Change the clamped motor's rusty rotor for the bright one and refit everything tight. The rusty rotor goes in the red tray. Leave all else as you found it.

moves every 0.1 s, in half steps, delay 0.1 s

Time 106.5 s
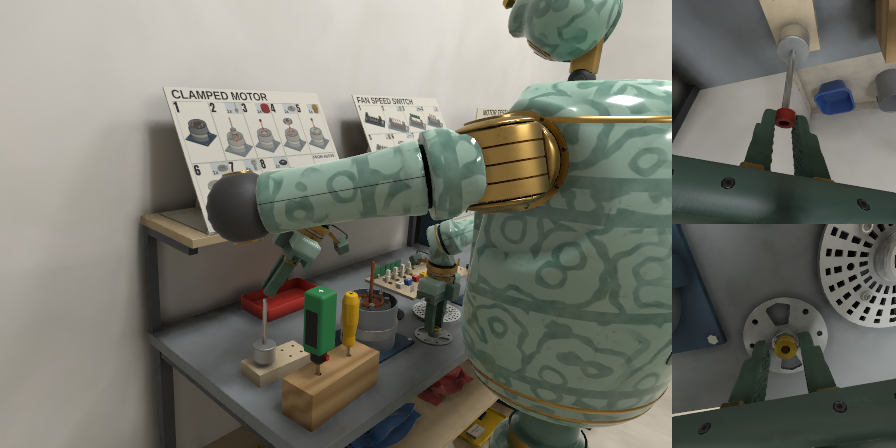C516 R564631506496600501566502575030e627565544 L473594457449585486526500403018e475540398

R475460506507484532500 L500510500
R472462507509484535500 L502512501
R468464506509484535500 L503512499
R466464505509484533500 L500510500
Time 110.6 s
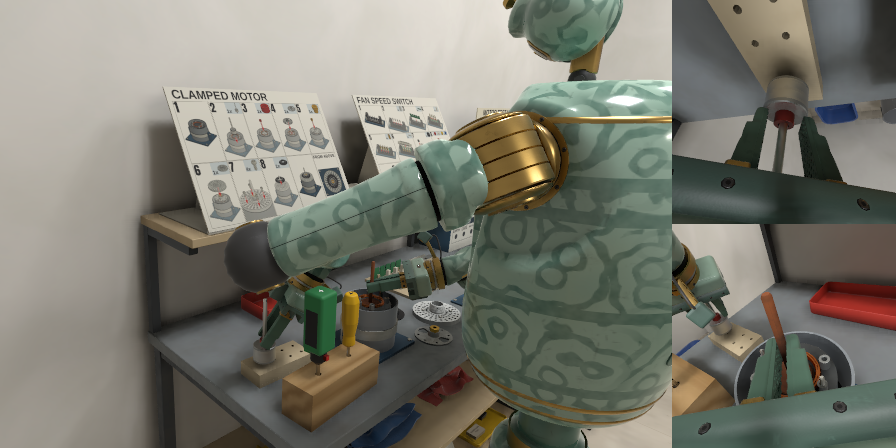C516 R523604494404527504505500600007e634577534 L472620457449585487526500403032e481555397

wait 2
R501476498 L500494500503500486500
R500452500 L502490501506500470500
R500422500 L503488499509500463500
R498404499499500502500 L504488499510500461500
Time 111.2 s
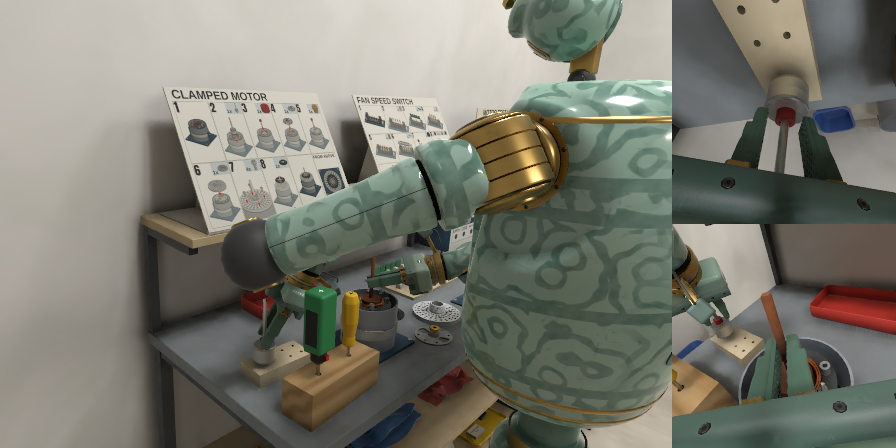C516 R523599494404528504505500600007e634576535 L472619457457590489526500403032e480553395

R492406505490504503500 L504486501512500462500
R482424515481508506500 L504484501511500464500
R469454527472512507500 L504484501509500463500
R459482538468514506500 L502484501508500465500
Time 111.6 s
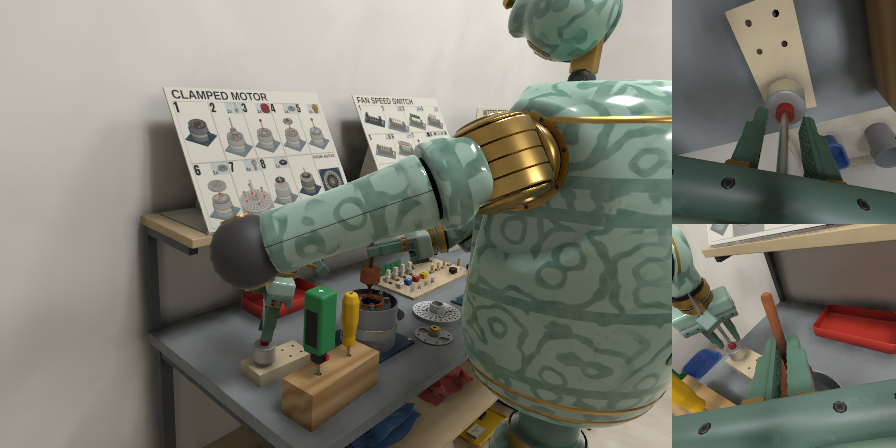C516 R521582496404527505507507600007e630571539 L473616457483599496525500403032e479550389

R456502544464516506500 L502490501506500477500
R459510543464516506500
R462520541463516503500
R464526540463516502500
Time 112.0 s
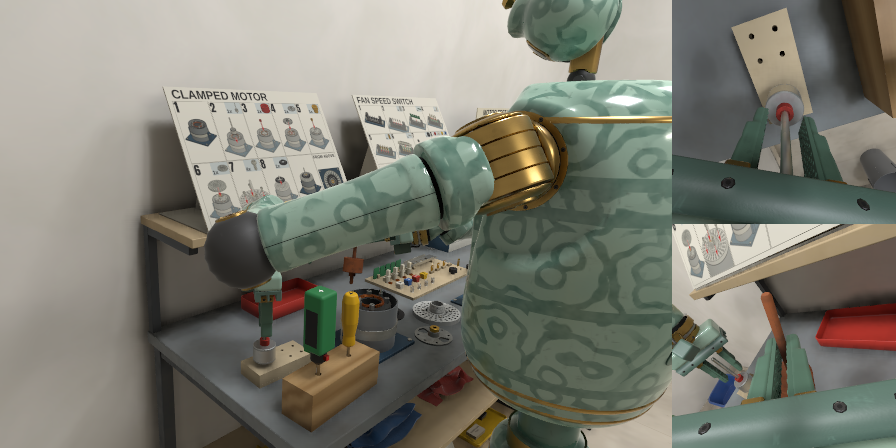C516 R512581504403525509516532593007e627573538 L473614458500600500525500403032e478549386

R467534539463518502500
R467536537464518504500
R468540535464518504500
R470542536463518502500
